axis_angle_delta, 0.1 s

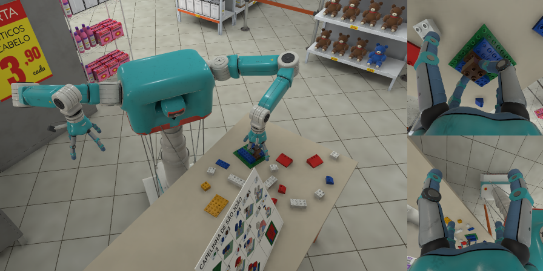R 327 -394 326, 0 0 -100, -70 71 0, 126, tips 0 -73 123, 72 0 123, 0 72 123, -72 0 123. L 398 302 67, 1 1 -100, 23 -97 0, 25, tips 0 17 122, 76 0 122, 0 -21 122, -77 0 121. Base. Camera 1241 -261 1137, -67 24 -70, 37 93 -3

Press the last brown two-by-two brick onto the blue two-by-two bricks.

right position: 0.0 0.0 0.0; middle: 0.0 0.0 0.0
left position: 0.0 0.1 0.0; rotation: -0.48 -0.02 0.88 0.1; gripper: 1.0; thumb: 0.0 -2.4 -1.6; index: -0.1 0.0 0.0; middle: 0.0 3.5 -2.5; ring: 0.1 0.0 0.1
base: 0.0 0.0 0.0
